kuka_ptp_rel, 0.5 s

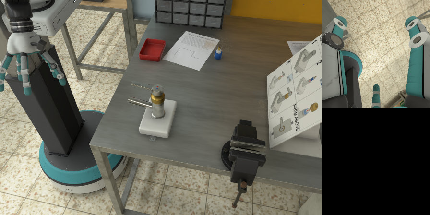R joints 60 1 133 -21 23 131, 264 -427 328, 9 -42 -90, -99 -12 -4, 158, tips 0 -90 147, 85 -28 147, 53 73 147, -53 73 147, -85 -28 147. Torso joints 869. Base. Camera 772 -953 878, -14 66 -74, 98 19 -2

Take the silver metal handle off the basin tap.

PTP_REL {A1 0.70, A2 0.94, A3 -0.81, A4 1.07, A5 -0.14, A6 -1.54}
SET_base({forward 38.0, left 82.0, turn_left -2.97})
